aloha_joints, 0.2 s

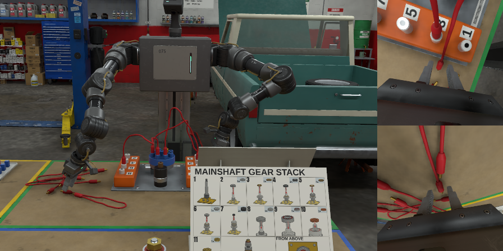R joints 75 15 -130 34 -70 8 -135, 594 -433 36, -13 -40 -91, 95 -30 0, 34. L joints 79 39 -125 121 -33 -23 -110, 365 171 64, 3 -36 -93, -100 -7 0, 34. Torso joints 922. Base. Camera 2073 -21 697, -96 5 -26, 4 100 2
[1.374, 0.681, -2.178, 2.112, -0.585, -0.395, -1.917, 0.31, 1.311, 0.257, -2.268, 0.587, -1.213, 0.143, -2.353, 0.31, 0.922, 0.000, 0.000, 0.000]

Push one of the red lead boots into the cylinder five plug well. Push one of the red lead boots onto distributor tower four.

[1.357, 0.643, -2.198, 2.077, -0.591, -0.412, -1.911, 0.31, 1.274, 0.230, -2.289, 0.521, -1.191, 0.166, -2.367, 0.31, 0.922, 0.000, 0.000, 0.000]
